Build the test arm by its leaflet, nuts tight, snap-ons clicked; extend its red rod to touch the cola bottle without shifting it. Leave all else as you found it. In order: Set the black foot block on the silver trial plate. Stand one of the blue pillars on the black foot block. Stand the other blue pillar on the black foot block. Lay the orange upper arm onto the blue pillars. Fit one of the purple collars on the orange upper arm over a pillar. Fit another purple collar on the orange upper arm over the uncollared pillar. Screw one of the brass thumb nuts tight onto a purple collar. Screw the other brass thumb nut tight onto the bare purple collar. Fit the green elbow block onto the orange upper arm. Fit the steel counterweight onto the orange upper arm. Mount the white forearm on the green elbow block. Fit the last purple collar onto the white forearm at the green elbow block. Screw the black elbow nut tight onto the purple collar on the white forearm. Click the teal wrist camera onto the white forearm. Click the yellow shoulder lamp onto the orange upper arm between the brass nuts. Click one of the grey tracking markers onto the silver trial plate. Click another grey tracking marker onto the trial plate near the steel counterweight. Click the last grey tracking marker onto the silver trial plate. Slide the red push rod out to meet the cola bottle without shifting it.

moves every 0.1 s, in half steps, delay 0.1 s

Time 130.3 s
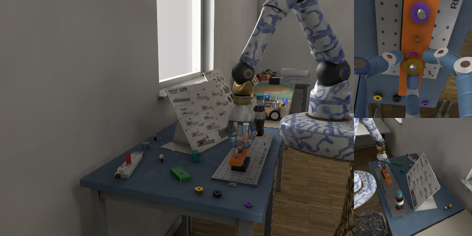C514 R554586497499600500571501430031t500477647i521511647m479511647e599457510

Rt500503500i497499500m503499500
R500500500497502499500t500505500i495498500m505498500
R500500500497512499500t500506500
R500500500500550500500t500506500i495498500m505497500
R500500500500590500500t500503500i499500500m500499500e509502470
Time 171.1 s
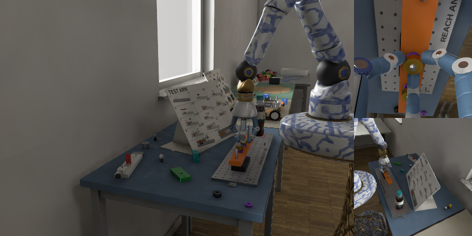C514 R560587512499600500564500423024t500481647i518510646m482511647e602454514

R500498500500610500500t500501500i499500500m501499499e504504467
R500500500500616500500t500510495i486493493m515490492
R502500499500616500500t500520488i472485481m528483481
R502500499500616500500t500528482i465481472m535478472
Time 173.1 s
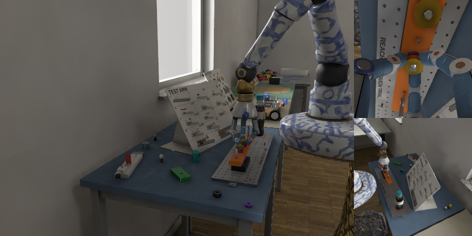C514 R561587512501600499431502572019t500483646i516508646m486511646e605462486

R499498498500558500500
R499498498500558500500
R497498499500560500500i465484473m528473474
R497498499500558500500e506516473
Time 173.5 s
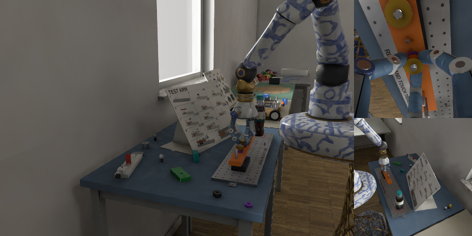C514 R561587512501600498464502593019t500483646i518506646m488513646e606464483

R496498499503544501500i462488473m527474475
R494498500501528502500m528480477
R494498502500522500500
R494498502500520500500
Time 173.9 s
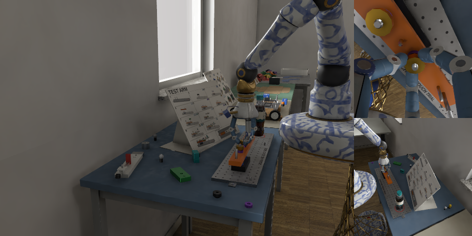C514 R562588512501600499498501600018t500484645i519505646m486506645e607467478

R498500501500494500500
Ri460489472m529481476
hold
hold
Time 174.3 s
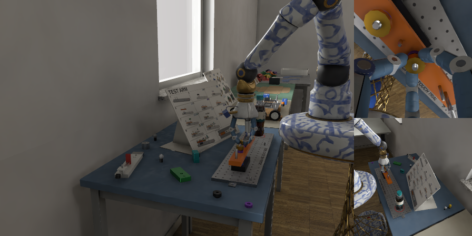C514 R562588511501600499497501600018t500484645i519506646m486506645e607467479

hold
R500500500
Rt501525484i460489472m529482477
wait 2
R499500503500494500500t501518490i469491482m522487486
R499498503500490500500t500505498i490497497m507496497
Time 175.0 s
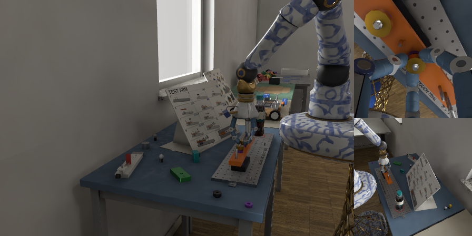C514 R562588511501600499496501600018t500485645i519506646m486507645e607466479

Rt500499500i501500500m500501500
R498496501500498500500t500499500i501500500m499501500
R491478499500494500500t500499499i501501499m499501499
R481460494500484500500t500499499i501501499m499501499
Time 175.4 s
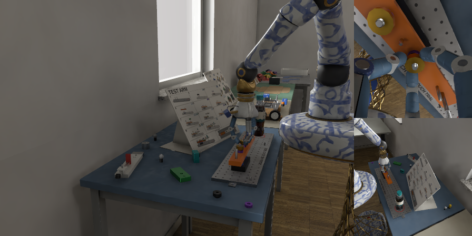C514 R561586511501600499490501600024t500482646i521507646m482509647e608465480

R452454483498458501500t500494500i504504500m496503499
R421460472500432500500t500487501i508508500m489507500
R402472466500420500500t500482501i512511501m485510501e463518504
R397484459500418500500t500481501i515512500m483511501e452530501
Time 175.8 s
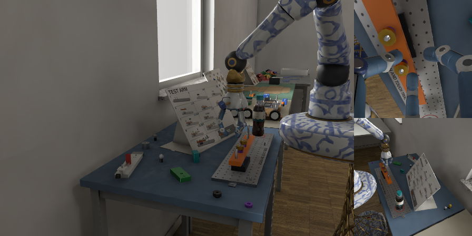C514 R548577507501600499455501589038t500473646i526512646m477512646e608464482

R395494457498420501500t500485501m487508501e444536504
R393502458499420503500t500491500i507505500
R395516457499418503500
R398530461499416503500m498501500
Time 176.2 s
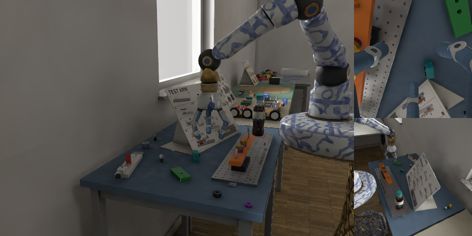C514 R525576498501600500411501546071t500456647i538522646m463521647e595472482

R406552466499414503500
R421568472497416503500e432576517
R439566481497430503500
R458554487499446503500
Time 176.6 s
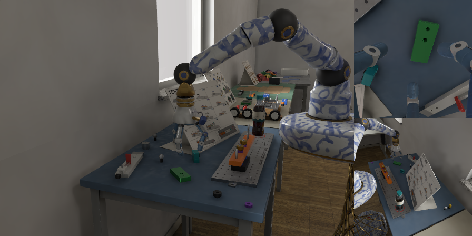C514 R506588491501600500401501485073t500455646i539522647m461522647e580488486

R471540491499462503500
R481528494499474503500
R490516497498486501500
hold
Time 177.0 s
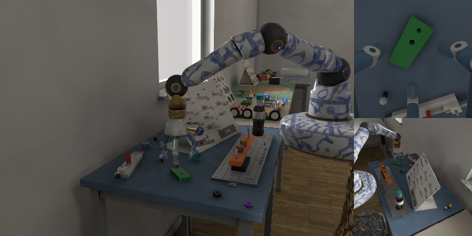C514 R500596489500600500409500460073t500455646i539522647m461522647e573497489

hold
R500498500
R500502500
R500522500
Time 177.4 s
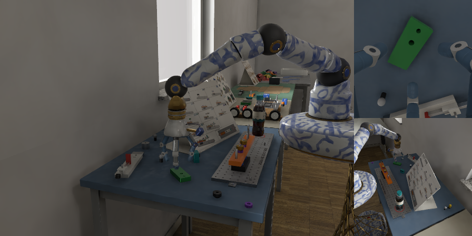C514 R499596489500600499409500459073t500455646i539522647m461522647e573498489

R500542500501500502500
R500546500
R500540500
R500530500
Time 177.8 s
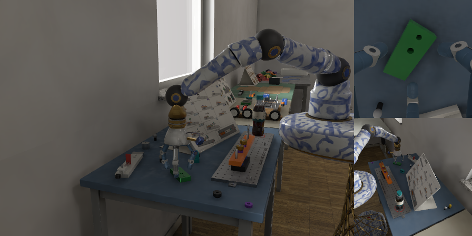C514 R499604489499600500409499459073t500455646i539522647m461522647e571502489

R500520500
hold
hold
hold
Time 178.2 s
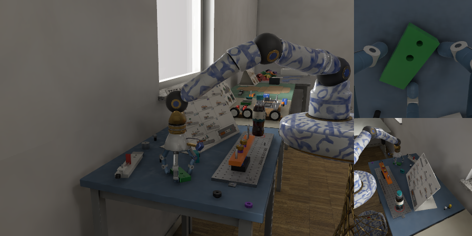C514 R499608489499600500409499459073t500455646i539522647m461522647e570505489

R503500501t500505500i496498500m505498500
hold
Rt500505500i496498500m505498500
Rt500505500i495498500m504497500
Rt500505500i496498500m504497500
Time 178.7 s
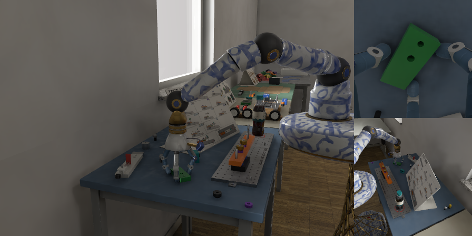C514 R500608489499600500409499459065t500459646i535520647m465520647e570504489

Rt500505500i496497500m504497500
Rt500505500i496497500m505497500
Rt500499500i496497500m502499500
Rt500499500i495497500m500500499
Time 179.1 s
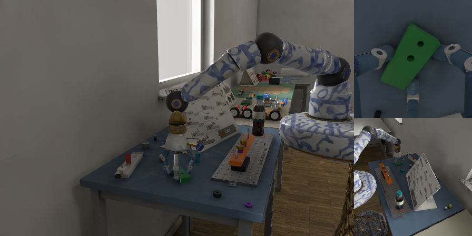C514 R500608489499600500409499459056t500464647i531518647m469518647e570505489

Ri495497500m499500500
Rt500504499i497498499m504497499
Rt500510497i491494496m512493496
Rt500516495i484490493m519489493
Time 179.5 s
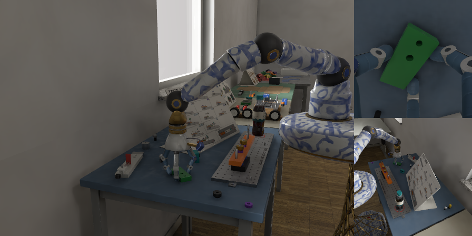C514 R500608489499600500409499459053t500463647i527516647m470518647e570505489

Rt500517495i483489492m517489493
R503496501t500518494i488488494m511489495
R511476507498502501500t500520494i495488497m504489498
R522454514498506501500t500518495i500488499m500489499
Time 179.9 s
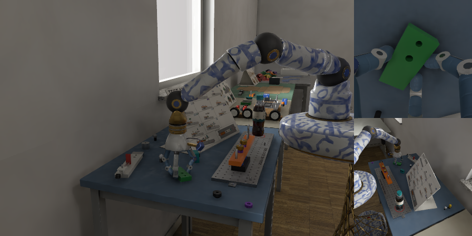C514 R500607489499600499409499459036t500464646i515514643m485515643e571502489

R544436530500514500500i500487498m500488498e533428493
R566428545502518499500e547412495
R577424552501522497500i500486497m499487497e554406505
R582424555501524497500e559410512
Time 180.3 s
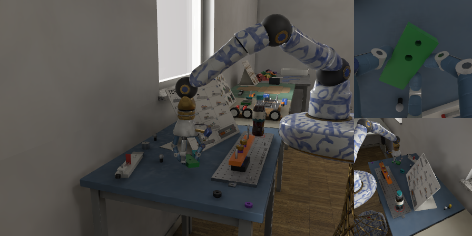C514 R511594497498600499405498469036t500463647i516513644m484514643e581483489

R585430558501524497500i502486498m498488498e562416515
R588438561501526497500e561424519
R592448566501530497500i503486498m496488499e561432524
R595458569501532496500e560440526
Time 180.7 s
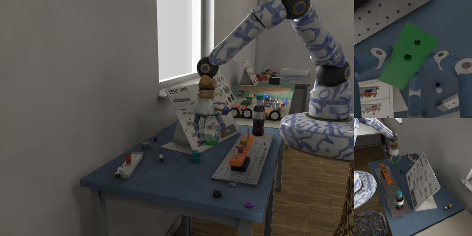C514 R528581508498600499401498485036t500463647i516513644m484513643e592469492

R598470570501534496500e556448529
R598478572501536497500e553454533
R599484574501536497500
R596486573501536497500
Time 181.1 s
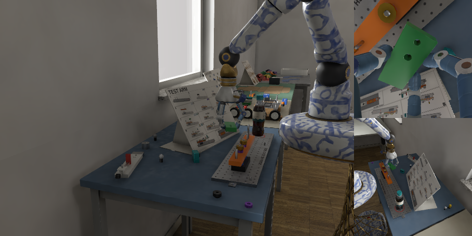C514 R549574523499600499401499511037t500462647i516512644m483513644e605456500

R581486564501532497500t500521493i503487498m496488499
R561490549501526496500
R536502532501518496500
R517512518503512497500
